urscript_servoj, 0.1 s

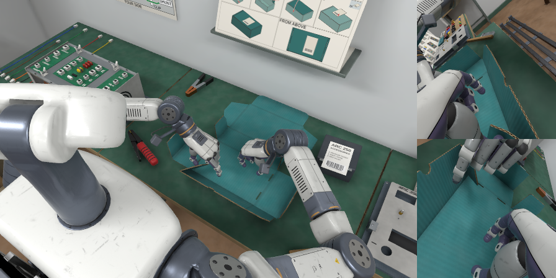R joints 51 31 -60 90 80 -67 -42, 528 -55 40, 0 0 -100, 6 100 0, 25, tips 16 18 124, 16 74 125, 6 44 72, -10 40 64, -21 39 58. L joints 56 46 -72 112 90 -54 -37, 430 55 77, 0 -12 -99, 2 99 -12, 49, tips 16 -5 120, 15 -94 123, 6 -43 75, -10 -40 66, -22 -39 60. Torso joints 695. Base. Camera -25 -306 913, 51 39 -77, 55 -83 -5
servoj([0.8827, 0.5412, -1.0408, 1.5693, 1.4024, -1.1774, -0.7306]) # right
rq_move(188) # right
set_thumb([0.016, 0.018, 0.124]) # right
set_index([0.016, 0.074, 0.125]) # right
set_middle([0.006, 0.044, 0.072]) # right
set_ring([-0.010, 0.040, 0.064]) # right
set_little([-0.021, 0.039, 0.058]) # right
servoj([0.9754, 0.7971, -1.2622, 1.9517, 1.5747, -0.9457, -0.6459]) # left
rq_move(126) # left
set_thumb([0.016, -0.005, 0.120]) # left
set_index([0.015, -0.094, 0.123]) # left
set_middle([0.006, -0.043, 0.075]) # left
set_ring([-0.010, -0.040, 0.066]) # left
set_little([-0.022, -0.039, 0.060]) # left
set_torso([0.695])
set_base([0.000, 0.000, 0.0000])

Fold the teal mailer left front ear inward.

servoj([0.8978, 0.6394, -0.9954, 1.7214, 1.4077, -1.1907, -0.5670]) # right
rq_move(255) # right
set_thumb([0.019, 0.055, 0.112]) # right
set_index([0.020, 0.040, 0.113]) # right
set_middle([0.006, 0.044, 0.069]) # right
set_ring([-0.010, 0.040, 0.061]) # right
set_little([-0.020, 0.040, 0.055]) # right
servoj([1.0586, 0.7418, -1.2539, 1.8674, 1.6011, -1.0417, -0.6262]) # left
rq_move(60) # left
set_thumb([0.018, 0.014, 0.122]) # left
set_index([0.015, -0.106, 0.123]) # left
set_middle([0.006, -0.043, 0.074]) # left
set_little([-0.021, -0.039, 0.060]) # left
set_torso([0.696])
set_base([0.000, 0.000, 0.0001])
